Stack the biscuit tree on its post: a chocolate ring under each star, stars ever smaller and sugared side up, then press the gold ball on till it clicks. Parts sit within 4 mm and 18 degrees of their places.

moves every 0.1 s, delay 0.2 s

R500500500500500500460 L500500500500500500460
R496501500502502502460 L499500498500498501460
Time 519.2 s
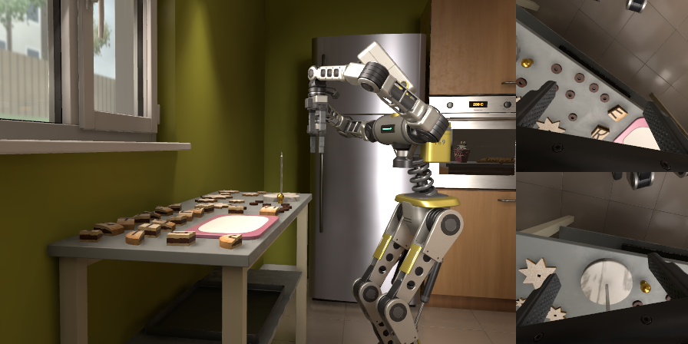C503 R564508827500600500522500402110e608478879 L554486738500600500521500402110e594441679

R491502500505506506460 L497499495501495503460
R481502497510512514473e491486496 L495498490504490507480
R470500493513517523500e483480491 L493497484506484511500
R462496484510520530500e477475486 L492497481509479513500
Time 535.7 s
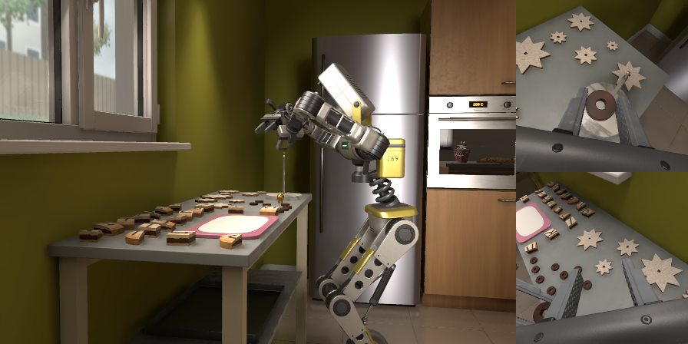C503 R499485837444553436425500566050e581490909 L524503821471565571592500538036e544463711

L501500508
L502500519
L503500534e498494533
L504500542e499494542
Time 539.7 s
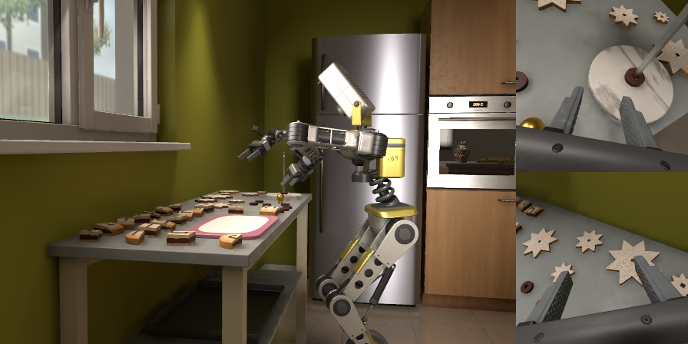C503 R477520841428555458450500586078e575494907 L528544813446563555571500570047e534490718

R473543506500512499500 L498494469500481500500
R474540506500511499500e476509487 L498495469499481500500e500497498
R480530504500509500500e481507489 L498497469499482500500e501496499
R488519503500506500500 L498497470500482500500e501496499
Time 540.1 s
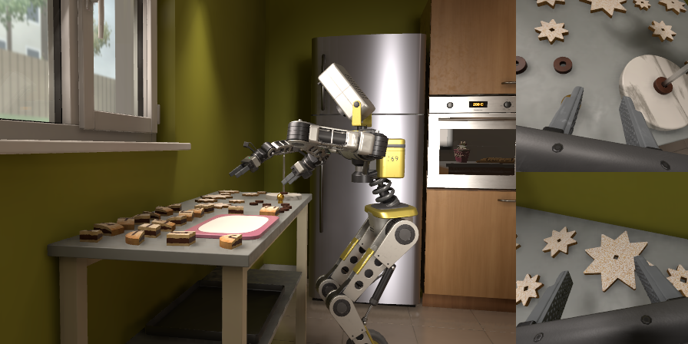C503 R465539844423557472465500594078e565497902 L527541800433563539549499587047e535489715

R495509502 L498498469500482500500
R498502501 L498499469500482500500
L499501469499482499500e501496498
L499501469499481499500e502487500
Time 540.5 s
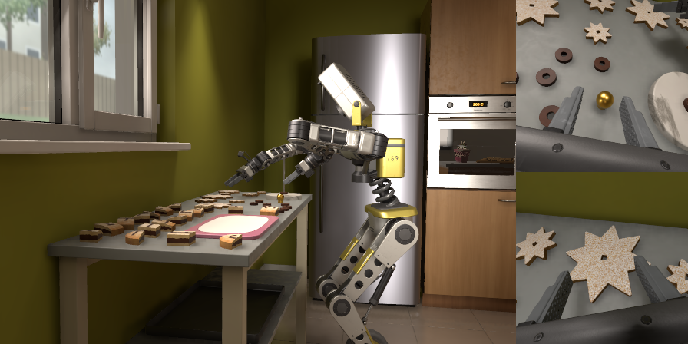C503 R459549845421557479474500597078e559499899 L526540786425563519524499597047e535487714

L498502469500481500500e503484500
L498504469500482500500e504485500
L498504469500482500500e504486499
L499505469500482500500e504488498
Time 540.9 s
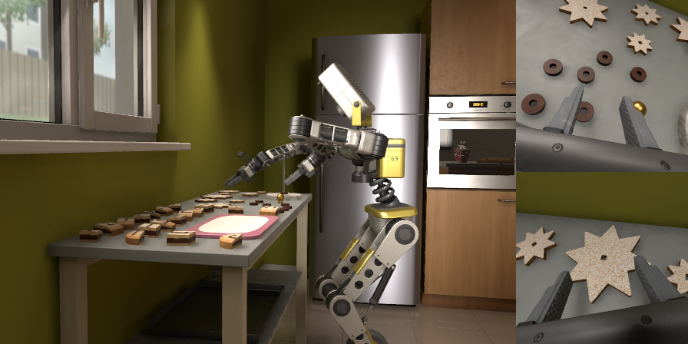C503 R459549845421557479474500597078e559499899 L526540773423564498497499600047e536484713

L499506469499482499500e504489498
L499507469499481499500e503489497
L498507469500481500500e505486499
L499508469500482500500e504491495
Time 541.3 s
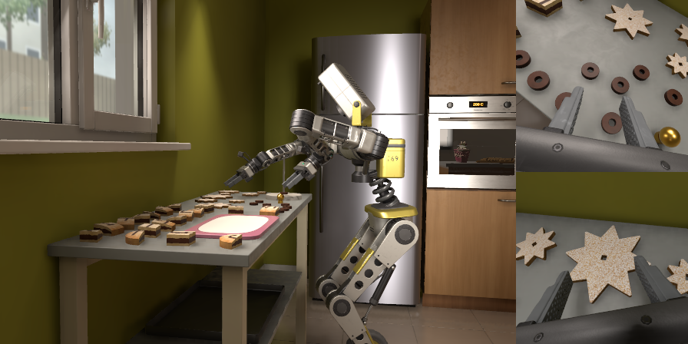C503 R459549845421557479474500597078e559499899 L525542759427564477470500596047e537478712

L499508469500482500500e503499491
L499508470500482500500
L499507471500482500500
L500507472500483499500
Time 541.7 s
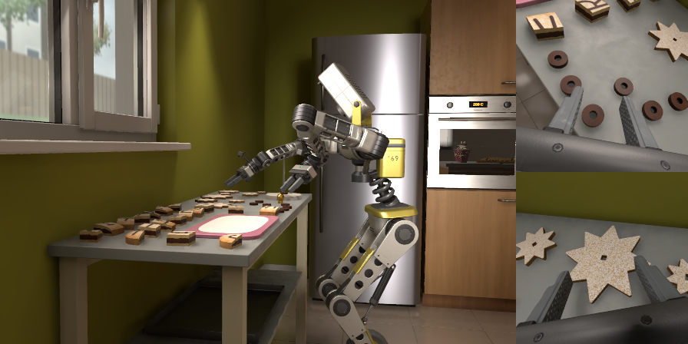C503 R459548845421557479474500597078e559499899 L524546746436564458445500584047e539475709

L500506479500488499500
L499503486500492500500
L499501493
hold
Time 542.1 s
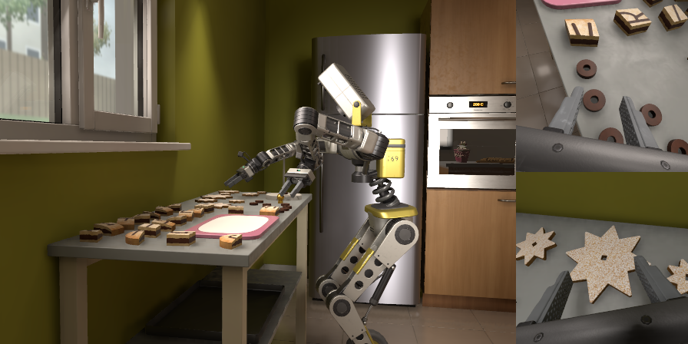C503 R459548845421557479474500597078e559499899 L524549734448565445427500569047e540478703

L501500500500500500500
L500500501
R500501500 L500501501
R498506500 L499505499
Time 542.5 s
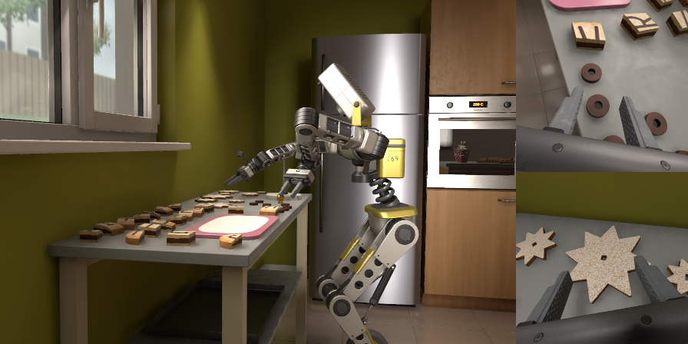C503 R459548845421557479474500597078e559499899 L524549732449565443425500566047e540478702

R497512499 L497511497
R495521498 L495520495
R494527499501501500497 L495526495499500500497
R496524500 L496523497
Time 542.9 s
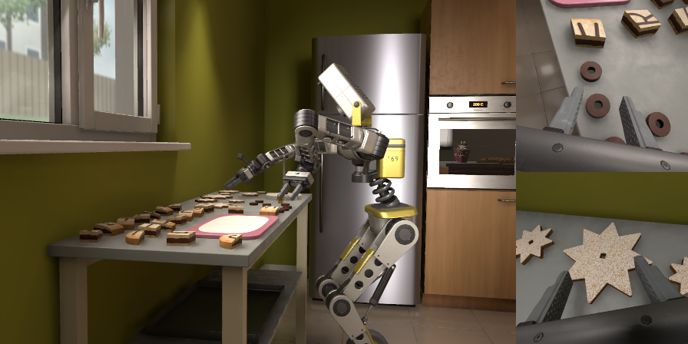C503 R458552845421557478474500597078e558501898 L523552732449565443425500566047e540480702

R499516499500500500497 L498516499500500500497
R500507500 L500508499e498501502
R500503500500500500497 L501502500501500500497e500498502
hold
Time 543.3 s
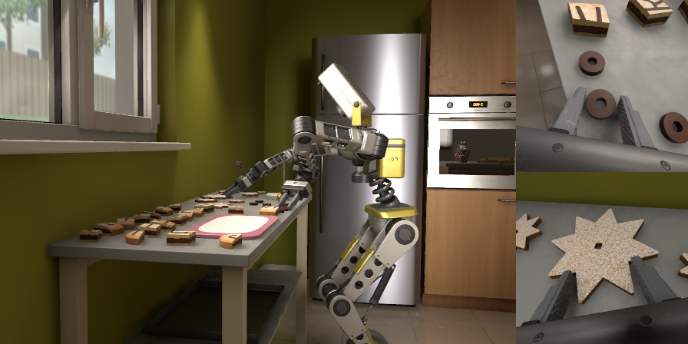C503 R457561844421558479475500597072e555505896 L522561730450564442425500566041e538486703

R500501500500500500497 L500501500500500499497
R500500500
R500500500500500500497 L500501501500500500497
hold
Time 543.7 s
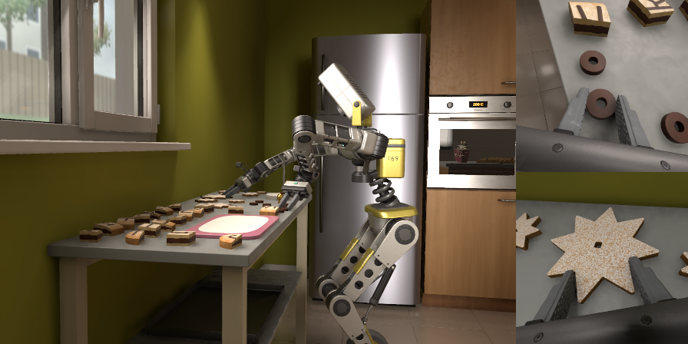C503 R457561844421557479474500597067e555506896 L522561730450564442425500566035e538486703

L500501500501500500497
hold
hold
hold
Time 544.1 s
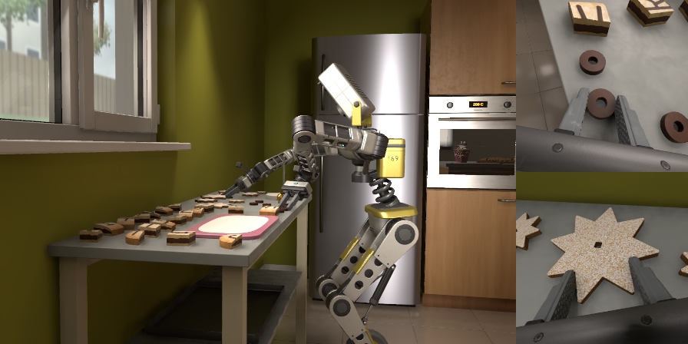C503 R457561844421557479474500597067e555506896 L522561730450564442425500566034e538486703

R500500500500500500497
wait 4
R500492500 L500492501
R500482500 L499483504500502500500
R502467500500498500500e504480505 L498473512500506500500
R504457500500494500500 L497469520500511500500
R508456500500490500500 L495471528500515500500
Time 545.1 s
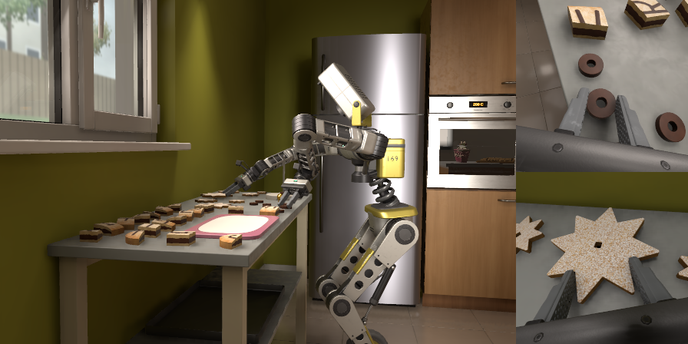C503 R457558844421557479475500597066e556504897 L522558731449564443425500566034e538483703

R512464500500486500500 L494477533500518500500
R515473500500483500500 L493480535500519500500
R515479500500482500500 L493481535500519500500e503484512
R515482500500482500500 L493481535500519500500e504484511
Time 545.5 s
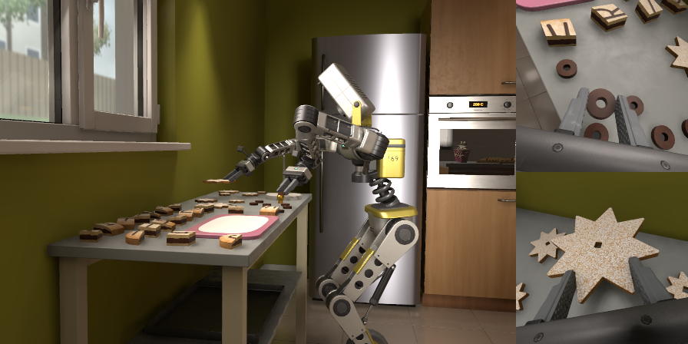C503 R461541844425558469461500592066e561495900 L520546742438564455441500580034e540475706

R515482499500481500500 L494481535500519500500
R515482498500481500500 L495481535500519500500
R516481499500481501500 L496481535500519500500
R516482499500481501500 L498481535500519501500
